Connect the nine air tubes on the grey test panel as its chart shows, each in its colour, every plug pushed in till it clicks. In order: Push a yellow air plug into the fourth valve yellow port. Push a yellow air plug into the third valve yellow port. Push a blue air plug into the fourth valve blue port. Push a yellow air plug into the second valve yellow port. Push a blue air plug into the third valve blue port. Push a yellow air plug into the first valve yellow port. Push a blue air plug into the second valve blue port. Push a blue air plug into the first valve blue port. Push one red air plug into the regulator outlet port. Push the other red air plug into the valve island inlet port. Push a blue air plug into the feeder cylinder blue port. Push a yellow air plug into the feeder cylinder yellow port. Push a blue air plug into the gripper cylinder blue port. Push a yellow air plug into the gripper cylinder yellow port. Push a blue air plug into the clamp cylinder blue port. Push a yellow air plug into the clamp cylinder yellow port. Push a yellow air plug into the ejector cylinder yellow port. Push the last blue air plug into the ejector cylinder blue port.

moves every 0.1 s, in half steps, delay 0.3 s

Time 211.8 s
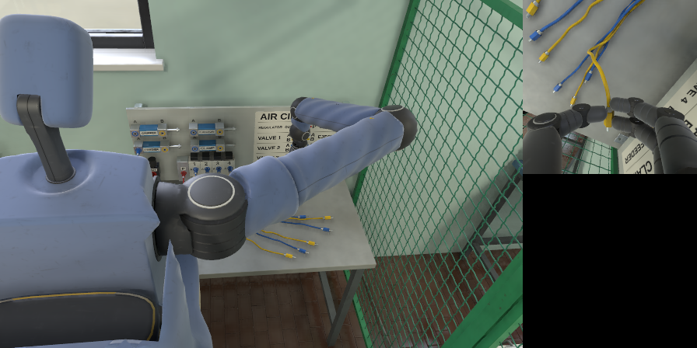C543 R554782550513599508446500584004t500484658i515509661m485514661e595649460

R393482488499474503500
R394480490499476503500t500512493i500488493m500489494e464496539
R396480489500476500500e458492544
R391480489500474500500t500513492m500488493e454494545
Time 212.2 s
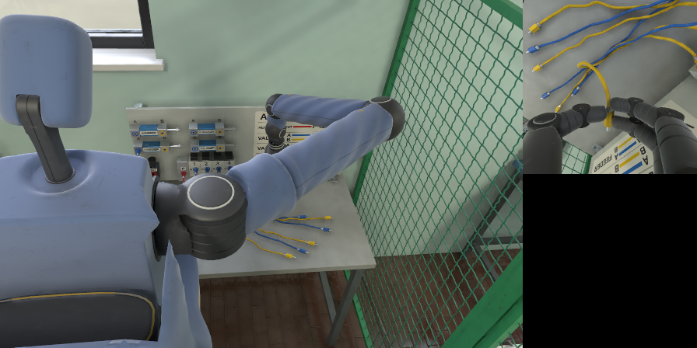C543 R530778548511599510430501572004t500485658i515509661m485514661e589648467

R393480488498474501500e455498543
R394480490498474501500e453496543
R394480490501476502500e450494542
R393482488501476502500
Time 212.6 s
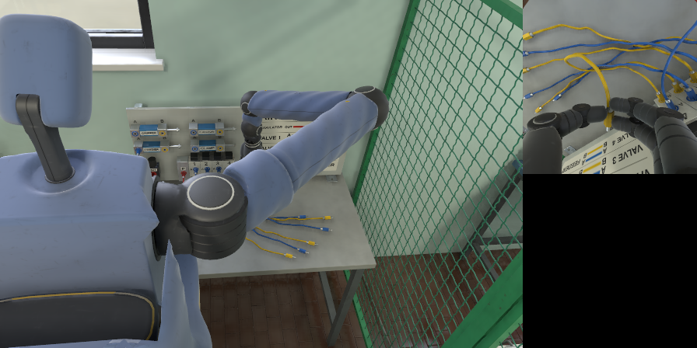C543 R506774545509599511418501557004t500485658i515508661m485513661e579646476

R393482488500474500500
R393480488498474501500e435496547
R393482488498474501500e436496544
R394482490500476500500e433498541
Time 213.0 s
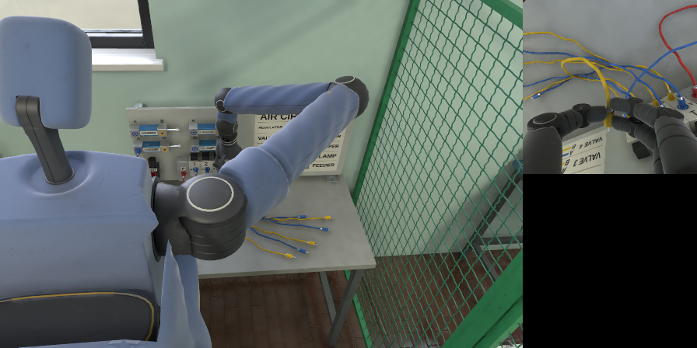C543 R483771543506599513408500539004t500485658i515508661m485513661e568644486

R393482488500476500500e430498540
R395480487501474502500e430494536
R396480489501474502500e431492533
R396480489498476501500e426498531
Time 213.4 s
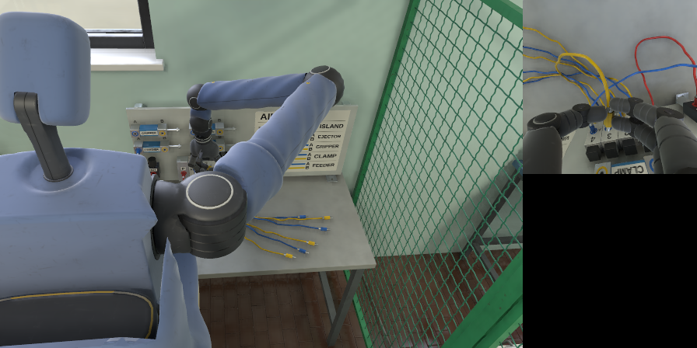C543 R459767541504599513402501521004t500485658i515508661m485513661e552643496

R394478490498476501500t500515492i500487492m500487493e422494532
R395486487500474500500t500514492e423500528
R402484498501476502500e428496524
R431508516500484500500t500515492i500486492
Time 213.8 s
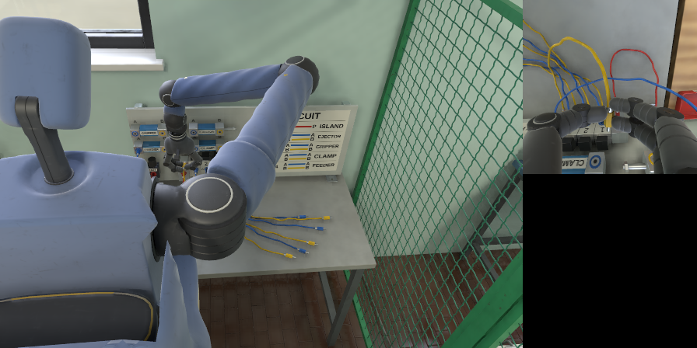C543 R435764539501599513400501501004t500485658i515508661m485513661e535640504

R462520540501492502500
R485522541t500515491
R494506537t500517489i500484490m500485491
R497498519t500516490i500485491
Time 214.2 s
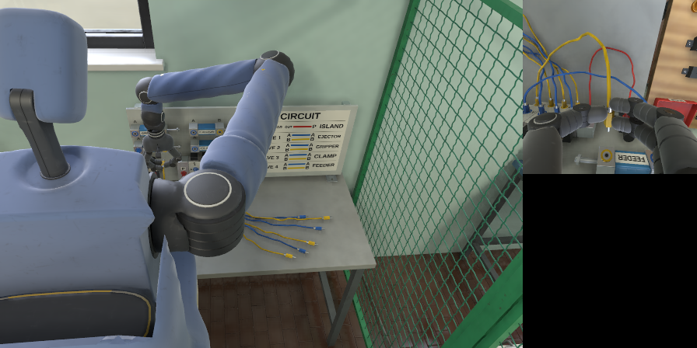C543 R417763541499599513401501486003t500485659i515508661m485514661e518640509

R499496503t500514491i500486491m500486492
R498496496502500499500i500487492m500487493
hold
hold
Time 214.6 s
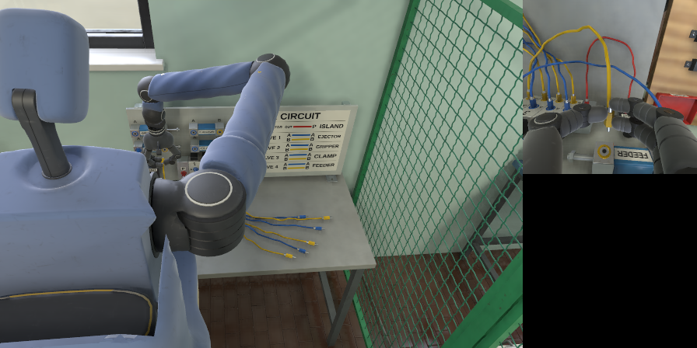C543 R416766547498599512401500486003t500485659i515508661m485514661e515643510

R499496513500502500500
R497494529497504499500
R495494535495504498500
R493494535497504499500
